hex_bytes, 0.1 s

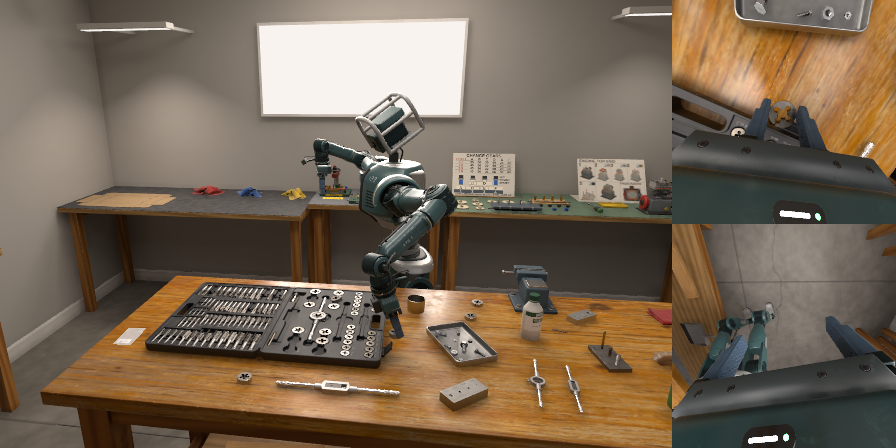R -70 516 2262, 0 100 -1, -7 1 100, 110. L 170 685 1222, 31 95 4, 10 0 -99, 37. Base. Camera 756, 0 29 96, 100 1 0

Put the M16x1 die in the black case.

8008008008008008000007907697B17BB8038D5C20800800800
